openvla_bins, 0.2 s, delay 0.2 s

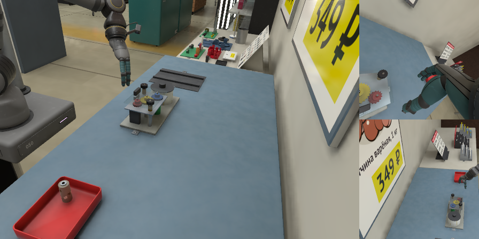R -176 -136 775, -8 83 55, 31 54 -78, 70, tips 13 -2 105, 18 81 106, 4 81 106. Base. Camera 528, 9 -83 -55

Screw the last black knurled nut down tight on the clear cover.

done
